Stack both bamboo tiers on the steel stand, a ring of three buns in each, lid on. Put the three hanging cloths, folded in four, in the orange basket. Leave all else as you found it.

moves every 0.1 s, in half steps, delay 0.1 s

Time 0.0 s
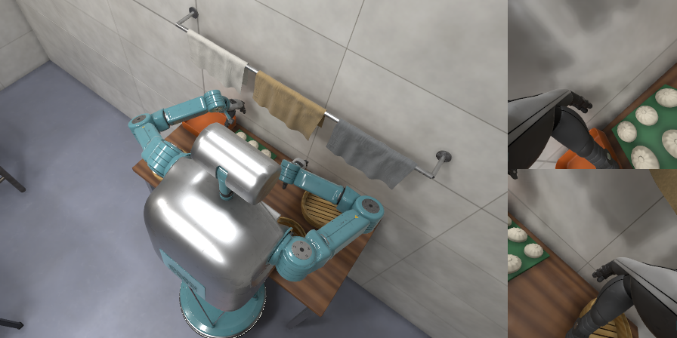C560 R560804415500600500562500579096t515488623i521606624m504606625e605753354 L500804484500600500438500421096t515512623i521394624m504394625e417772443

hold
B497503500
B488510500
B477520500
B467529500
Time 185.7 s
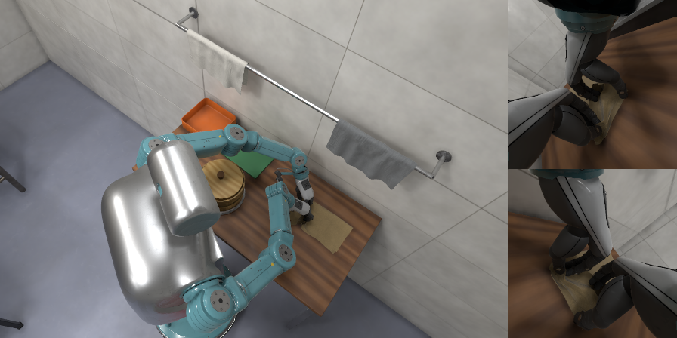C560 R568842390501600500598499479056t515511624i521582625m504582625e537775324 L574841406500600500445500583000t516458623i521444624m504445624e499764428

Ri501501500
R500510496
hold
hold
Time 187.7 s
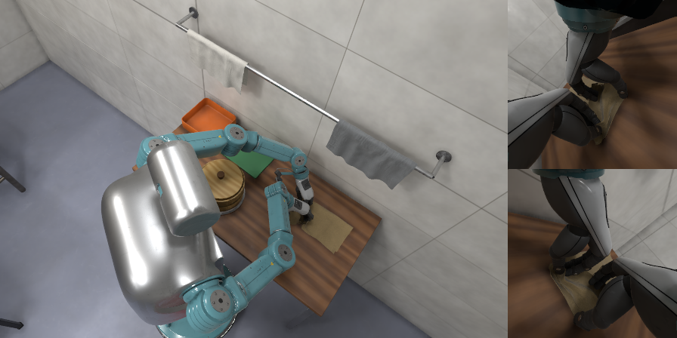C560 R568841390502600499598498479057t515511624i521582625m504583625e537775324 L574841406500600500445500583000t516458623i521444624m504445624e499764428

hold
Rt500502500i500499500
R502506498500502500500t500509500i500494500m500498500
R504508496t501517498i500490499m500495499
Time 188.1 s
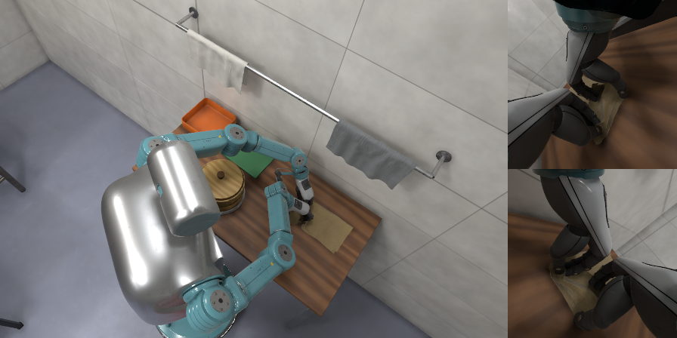C560 R568842390502600500598498478055t515511624i521581625m504582625e537775324 L574841406500600500445500583000t516458623i521444624m504445624e499764429

Rt501522497i500487498m500493499
R504506498t501520496i500488498m500492499
R504506498t501514498i500491499m500493500
R502504500i500494499m500493500
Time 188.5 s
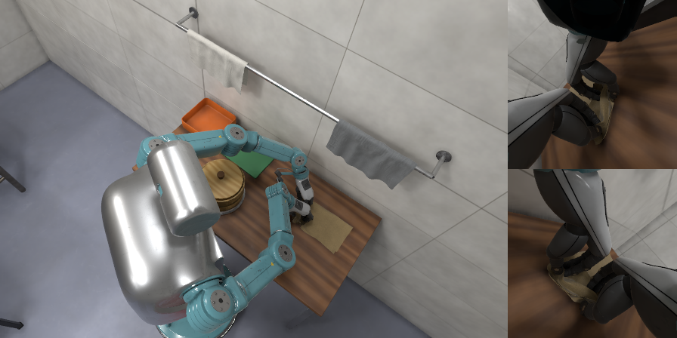C560 R569842389502600499597498478022t516533621i521566624m504574624e537775324 L574842406500600500445500583000t516458623i521444624m504445624e499764429

R502506500t500500501i500498500
R502506500t499497501
R502506500t499493502i500504501m500501501
Rt499490503i500505502m500501502
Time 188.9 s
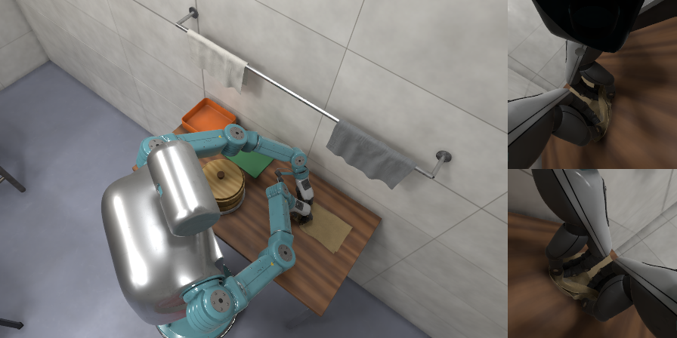C560 R570842389503600499597497478018t516534622i521565624m504569623e537775324 L574841406500600500445500583000t516458623i521444624m504445624e499764429

R502508498t499489503i500506502
Rt499494502i500503501m500502501
R502510498t500502500i500498500m500500501
R502508498t500508498i500493498m500498499
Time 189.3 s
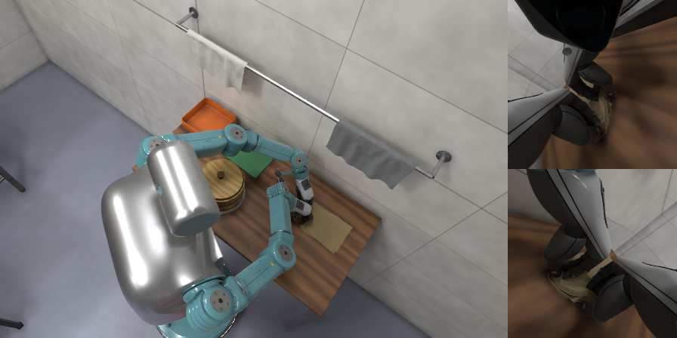C560 R570842389502600500598498478023t516531623i521568625m504569625e537775324 L574841406500600500445500583000t516458622i521444624m504445624e499764428

Rt501515496i500489497m500495499
Rt501515495i500490497
Ri500493498m500496499
Rt501508498i500494499m500497500
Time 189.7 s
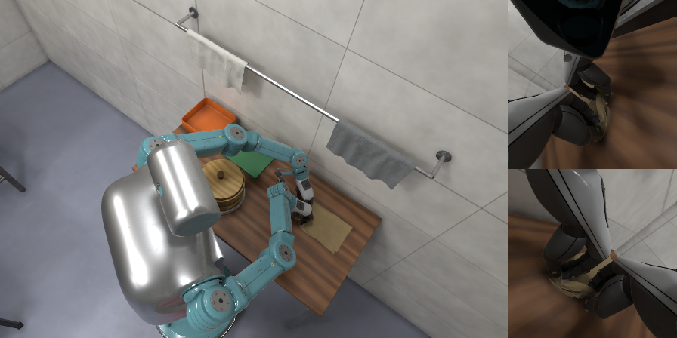C560 R571842389502600499598497478006t516542620i521560623m504565623e537775324 L574842406500600500445500583000t516458623i521444624m504445624e499764429

R500508498m500497500
hold
Rt500504499
Rt500506498i499494499m500498500
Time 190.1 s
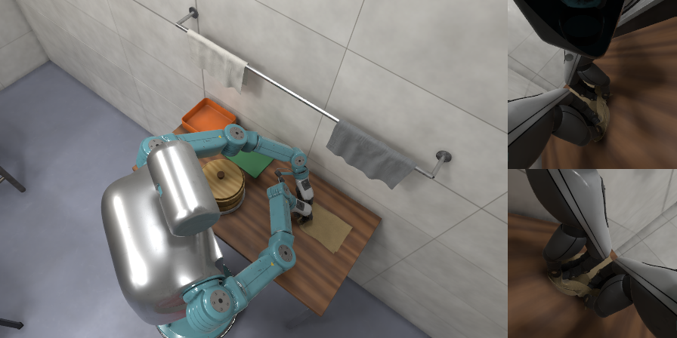C560 R571842389503600500598497478004t516542621i521559624m504563623e537775324 L574842406500600500444500583000t516458623i521444624m504445624e499764428

R500510498
Rt501508497i499493498m500497499
R498510498t501509497i500492498
R498508498i500492497m500497499
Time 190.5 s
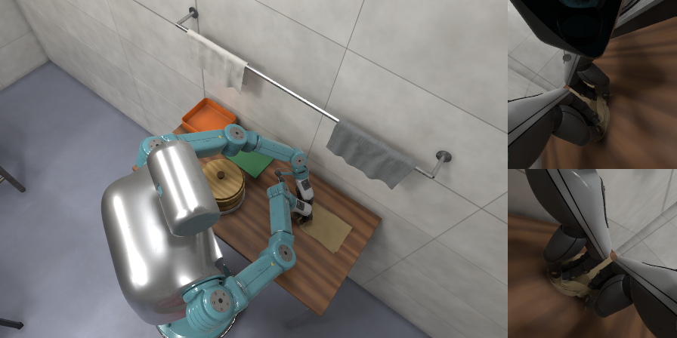C560 R571842389503600500597497478003t516542621i521559624m504562623e537775324 L574842406500600500444500583000t516458623i521444624m504445624e499764428

Rt501510496
hold
Rm500497499
hold
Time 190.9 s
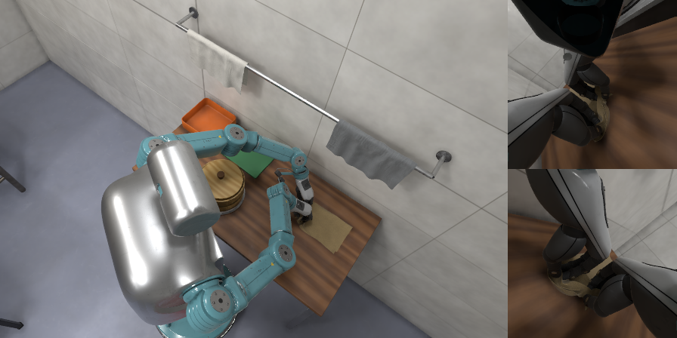C560 R571842389503600500597497478003t516543621i521559624m504562623e537775324 L574842406500600500444500583000t516458623i521444624m504445624e499764428

hold
hold
hold
hold
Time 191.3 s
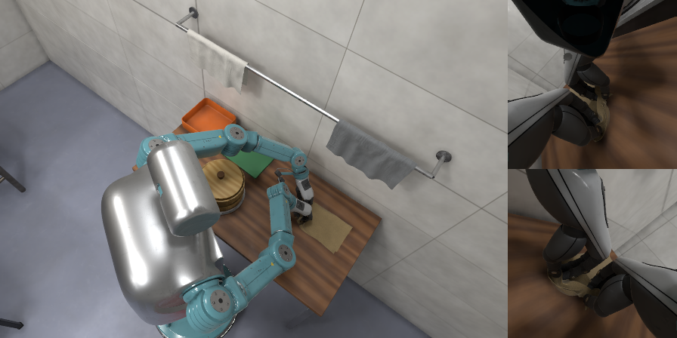C560 R571842389503600500597497478003t516543621i521559624m504561623e537775324 L574842406500600500444500583000t516458623i521444624m504445624e499764428

hold
hold
hold
R498496498498494500500 L502490500498500500500
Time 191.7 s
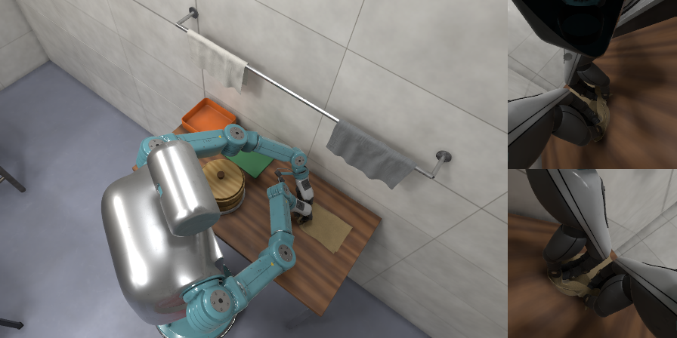C560 R571842389503600500597497478003t516543621i521559624m504561623e537775324 L574842406500600500444500583000t516458623i521444624m504445624e499764428

R496480496498488500500 L504476502498498500500
R494460496500482498500t501509497 L506458502498496498500
R494448494500478496500m500498500 L504446500496494496500
R496442494500476494500i499492498 L504440500494490494500
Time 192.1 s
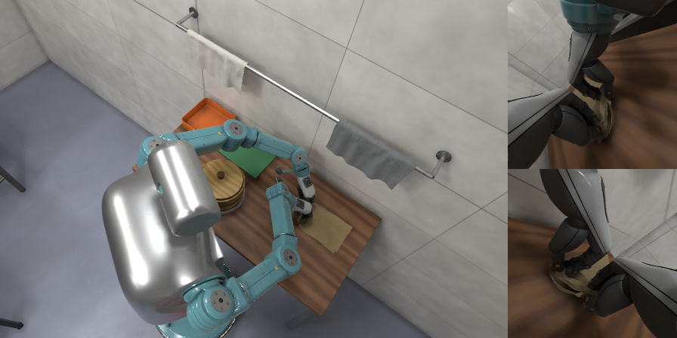C560 R570833388505600499600495492001t516543621i521559624m504560624e543774319 L575832406502600497442504581000t516458623i521444624m504445624e497760434

R496442494500478492500t501510496i499491497 L502442500492486493500
R496442492499480490500m500497499e530476474 L500442498489482491500e473466546
R498442492501482488500i500490497e531474476 L498442498489480491500e471464544
R498444492501482486500e527474476 L496444498489480491500e470466540
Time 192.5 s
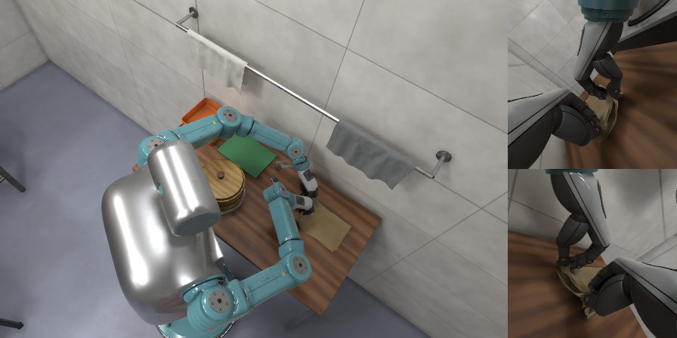C560 R569820387513599502599487507001t516543621i521559624m504559624e549769313 L575819405510599491432513572000t516458623i521444624m504445624e492753443

R498446492499480486500t501511496 L496446498489480491500e472468536
R500446496501480488500m500497499 L496444498489480491500e476462532
R500448496501482490500 L494448500491480491500
R498450498503480490500i499489496 L492450500493478488500
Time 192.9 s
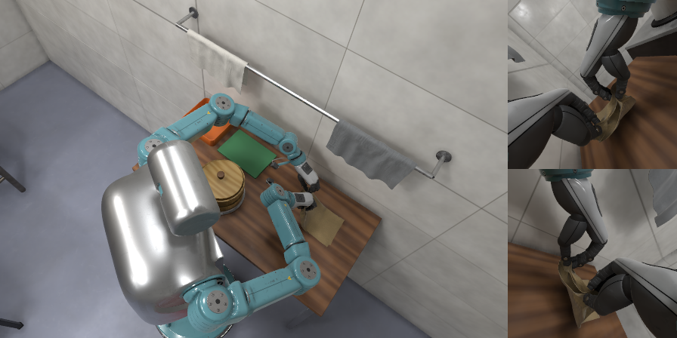C560 R569810386521598504596479519000t516544622i521559625m504559624e554764308 L575809405517598487424522561000t516458623i521444624m504445624e486745451

R498450500503480490500m500497499 L488452503493478490500
R496458500503482490500t501512495 L484456505494480492500
R498462502504484492500 L484464505496482492500e481444513
R498466500504486492500 L480466501496484492500e471474518
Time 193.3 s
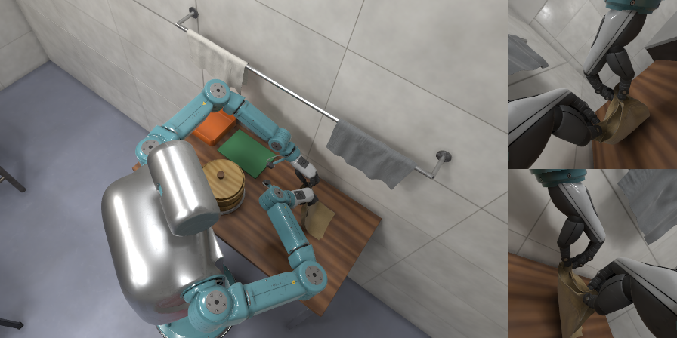C560 R569801386527596510591471531000t516544622i521559625m504559624e558760304 L572800406526596487418529549000t516458623i520444624m504445624e482732454

R496460502503484490500 L478462503494482492500
R496456502503480490500 L478456507493480490500
R496454502503480490500e515472479 L477454511493476490500
R496454502503480490500e515470479 L477454509495476490500
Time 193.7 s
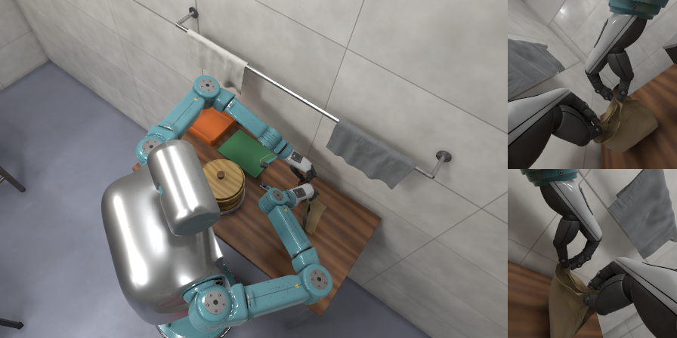C560 R568792387532593517583464542000t516544622i521559625m504559624e560755300 L568791407534593486414537535000t516458623i520444624m504445624e471738460

R494456502505478490500e513474477 L479454509495478490500
R496456502506478492500e512476473 L478456507497480490500
R496454504506478492500e511476475 L478456507497478490500
R494454506508478494500e510478473 L478456507499478490500
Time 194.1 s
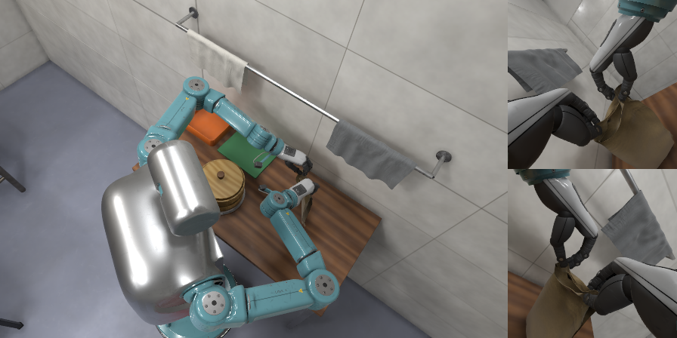C560 R567782388535590526573456553000t517544622i521559625m504559624e563750295 L563781409543590490412544520000t517458623i520444624m504445624e464742463

R494454506508478494500e508478473 L476454507499480490500
R494456506506478494500 L476456507499480490500
R494460508506478494500 L478460507497482490500
R494468508506482494500 L480468507498484492500
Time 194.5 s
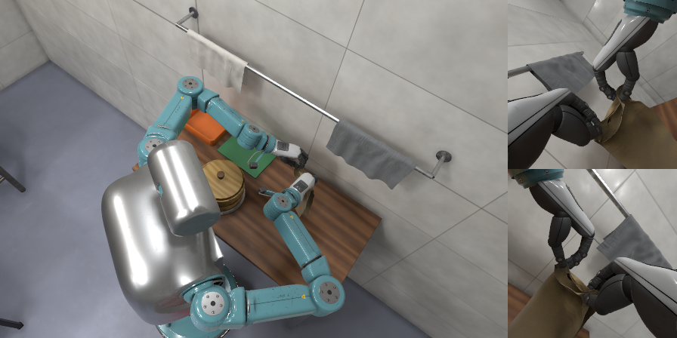C560 R566772391534586537559450563000t517544622i521559625m504559624e564745290 L558770410551586497414551505000t517458623i521444624m504445624e459743464

R498474506504486496500 L484476505500488496500
R498480504502490498500 L488484503500490498500
L494492500
R502498500502500500500
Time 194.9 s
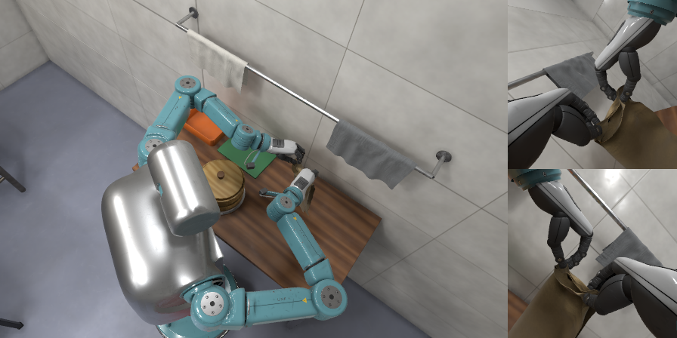C560 R565768392534585540554448566000t517544622i521559625m504559624e565743288 L556767411553585499415553500000t517458623i521444624m504445624e459743464

hold
hold
hold
hold
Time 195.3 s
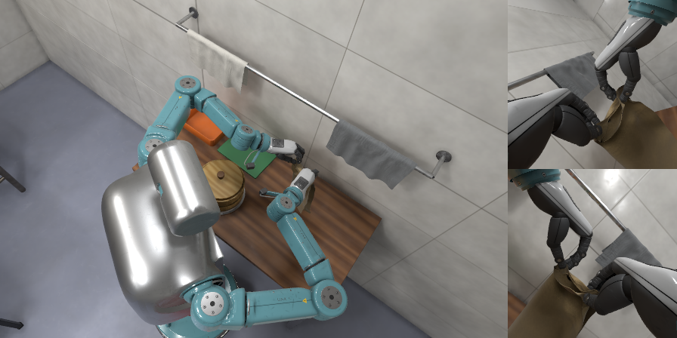C560 R565768392534585541555447565000t517544622i521559625m504559624e565744288 L556767411553585499415553500000t517458623i521444624m504445624e459743464

R502502498
hold
hold
hold
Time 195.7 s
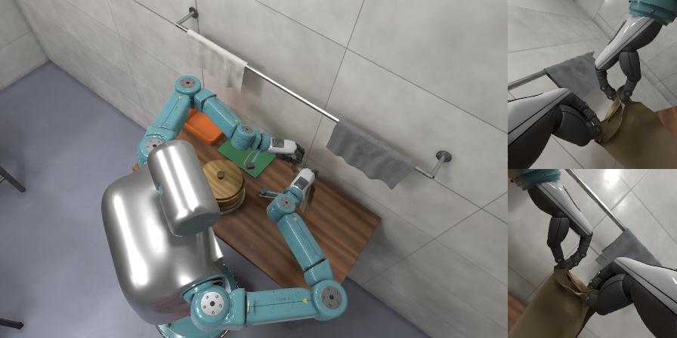C560 R565768392534585541555447565000t517544622i521559625m504559624e565744288 L556767411553585499415553500000t517458623i521444624m504445624e459743464

hold
hold
hold
hold
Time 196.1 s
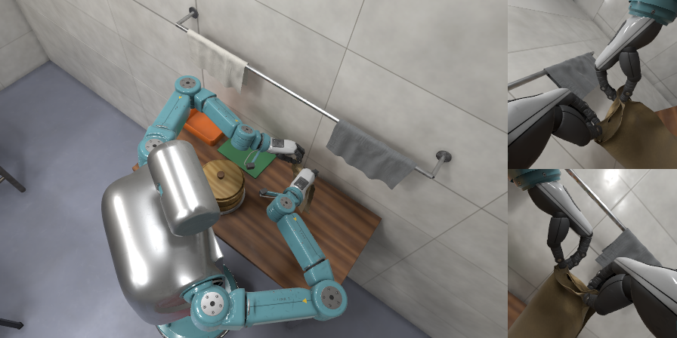C560 R565768392534585541555447565000t517544622i521559625m504559624e565744288 L556767411553585499415553500000t517458623i521444624m504445624e459743464

hold
hold
hold
hold
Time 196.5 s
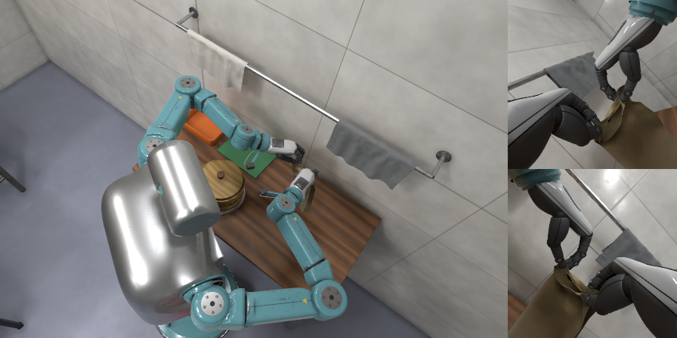C560 R565768392534585541555447565000t517544622i521559625m504559624e565744288 L556767411553585499415553500000t517458623i521444624m504445624e459743464

hold
hold
hold
hold
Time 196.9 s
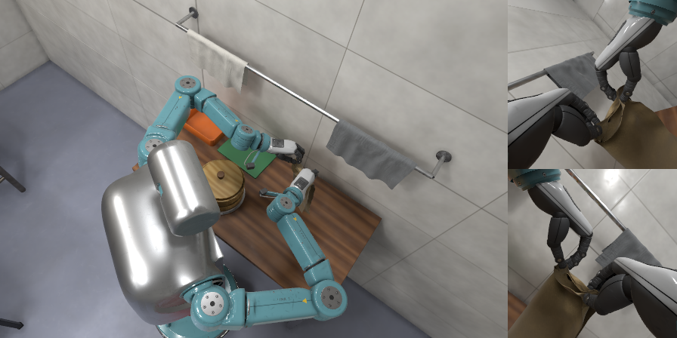C560 R565768392534585541555447565000t517544622i521559625m504559624e565744288 L556767411553585499415553500000t517458623i521444624m504445624e459743464

R500496500500500500500 L498494502
R500490500 L496486502502500500500
R498484500500498500500 L496476500502498500500
R498480498 L494472500500496500500
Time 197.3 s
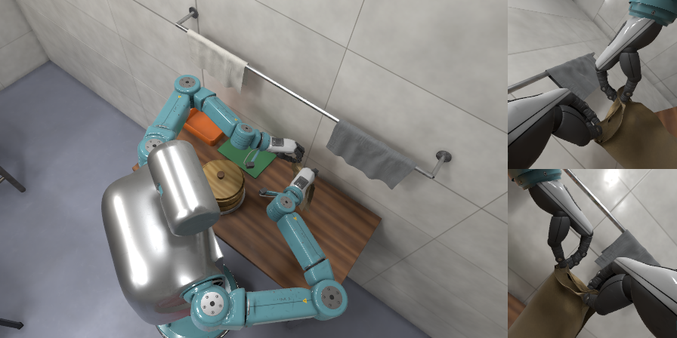C560 R564766392534585541554447566000t517544622i521559625m504559624e565743288 L556764411553585500415553500000t517458623i521444624m504445624e459741464

R500480498e502480500 L494472500
R500482500500498500500 L494476500500498500500
R498486500 L496478502
R500490498 L496484500500498500500
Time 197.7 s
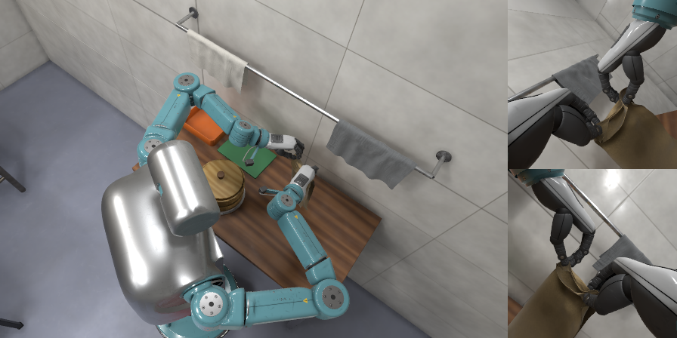C560 R564762392533585542552447567000t517544622i521559625m504559624e565739288 L554759411553585501415553498000t517458623i521444624m504445624e459739464

L498492500
hold
R502500500
hold
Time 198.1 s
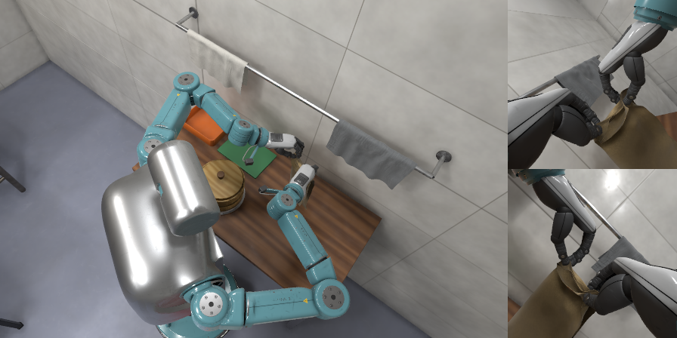C560 R564761392533585542552447567000t517544622i521559625m504559624e565739288 L554758411553585501415553497000t517458623i521444624m504445624e459739464

hold
R502502498
hold
hold
